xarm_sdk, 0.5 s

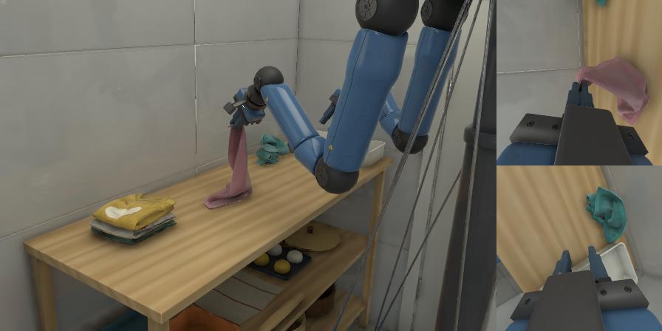R 462 -379 156, 49 27 -83, 87 -26 42, 35. L 570 20 212, 68 -30 -67, -63 23 -75, 5. Base. Camera -243 1119 526, 54 -78 -31, -82 -58 2
right.set_servo_cartesian([461.7, -378.7, 155.7, 153.1, -21.1, 83.4])
right.set_gripper_position(319)
left.set_servo_cartesian([570.1, 20.5, 212.5, -131.7, -1.9, -112.1])
left.set_gripper_position(47)
base.move(0.0, 0.0, 0.0)

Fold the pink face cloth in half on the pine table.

right.set_servo_cartesian([461.7, -378.8, 155.6, 153.1, -21.1, 83.4])
left.set_servo_cartesian([570.6, -11.8, 181.9, -135.1, -2.4, -112.1])
left.set_gripper_position(62)
base.move(0.0, 0.1, 0.0)
